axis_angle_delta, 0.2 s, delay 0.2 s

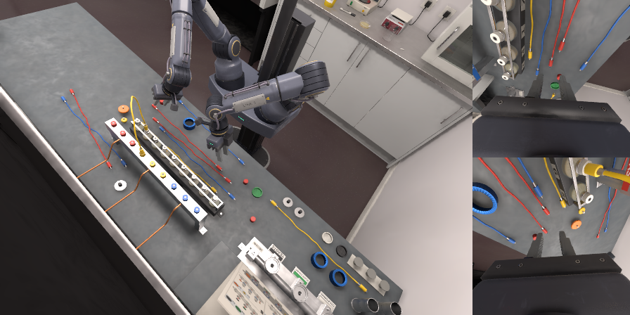R 475 -186 142, 12 -44 -89, 89 -36 30, 32. L 463 187 148, 0 33 -94, -98 -17 -6, 32. Base. Camera 904 463 956, -49 -24 -84, -67 72 18

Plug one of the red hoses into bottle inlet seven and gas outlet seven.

right position: 1.0 -1.5 -1.7; rotation: -0.57 0.57 0.59 23.4
left position: 0.0 3.2 -2.1; rotation: 0.95 0.24 -0.20 17.3
base: 0.0 0.0 0.0
